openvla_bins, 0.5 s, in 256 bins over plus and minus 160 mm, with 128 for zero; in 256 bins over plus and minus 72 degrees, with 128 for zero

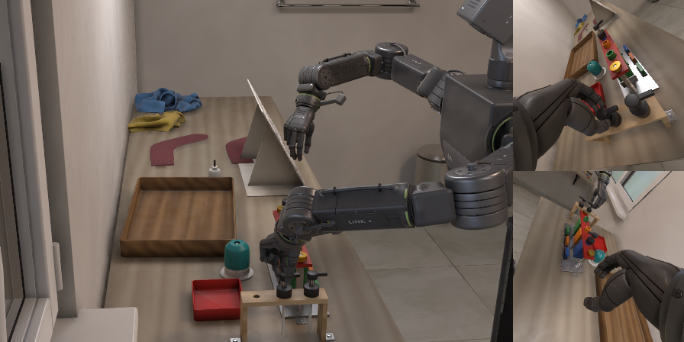R 118 -46 1862, -1 94 34, -47 30 -83, 44, tips 12 11 104, 20 68 105, 5 67 105, -8 34 56, -18 33 50. L 54 203 1422, -2 94 35, 38 33 -87, 21, tips 13 -22 104, 20 -56 105, 6 -54 105, -8 -34 55, -18 -33 50. Base. Camera 835, 2 -94 -35

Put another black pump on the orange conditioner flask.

128 128 128 128 128 128 141 128 128 128 128 128 128 128 128 128 128 128 128 128 128 128 128 118 125 128 128 128 9 128 125 128 128 130 128 128 131 127 128 128 128 128 128 128 128 128 128
